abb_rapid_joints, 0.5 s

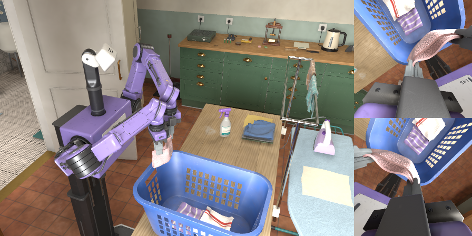R joints 128 34 84 110 -17 -112 68, 379 -58 1247, 0 4 -100, 70 -71 -3, 5. L joints 170 14 41 110 7 -83 24, 378 63 1247, 0 -4 -100, -71 -70 3, 5. Torso joints 841. Base. Camera 826 -952 2032, -32 79 -53, 93 37 -1
T_ROB_R: MoveAbsJ [128.5,33.7,84.2,109.8,-17.4,-112.4,67.7], vmax, fine, tool0;
T_ROB_R: g_MoveTo 4.7;
T_ROB_L: MoveAbsJ [169.7,14.1,40.8,110.5,7.2,-83.2,24.0], vmax, fine, tool0;
T_ROB_L: g_MoveTo 4.5;
Set_torso [840.8];
Set_base [0.0,0.0,0.0];

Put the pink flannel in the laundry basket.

T_ROB_R: MoveAbsJ [122.9,33.3,81.9,106.4,-21.9,-111.2,64.7], vmax, fine, tool0;
T_ROB_R: g_MoveTo 0.0;
T_ROB_L: MoveAbsJ [157.3,14.2,43.4,104.6,0.0,-83.0,25.2], vmax, fine, tool0;
T_ROB_L: g_MoveTo 0.4;
